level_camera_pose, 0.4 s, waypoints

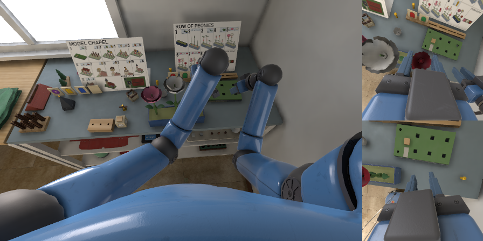R 270 583 498, -16 87 46, 93 -2 36, 33. L 77 477 484, -8 81 58, 98 -4 19, 49. Base. Camera 792, 0 87 49, 100 0 0
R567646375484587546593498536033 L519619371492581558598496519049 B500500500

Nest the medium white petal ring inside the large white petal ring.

R570649375484588544594500534033 L520633368486582555597500525040 B500499500
